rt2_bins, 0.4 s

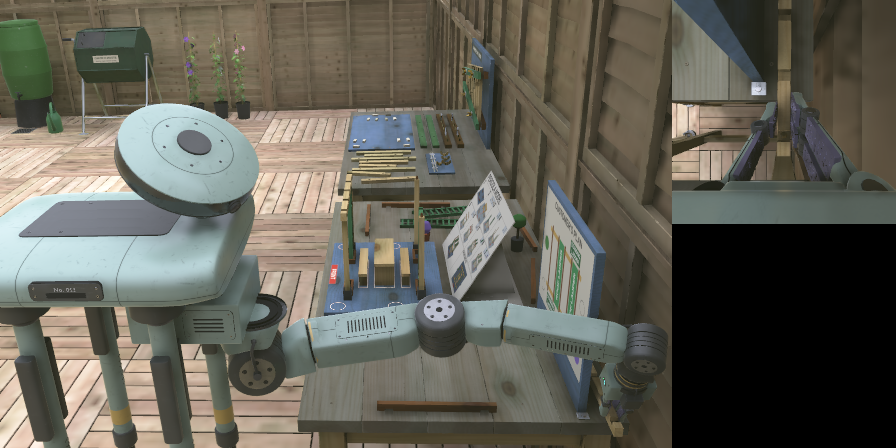R 933 52 55, 1 46 -89, 100 0 0, 16. Base. Camera 480 -1097 962, -7 92 -39, 100 6 -4

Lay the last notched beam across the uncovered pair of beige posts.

0 119 83 130 129 128 102 254 128 128 128
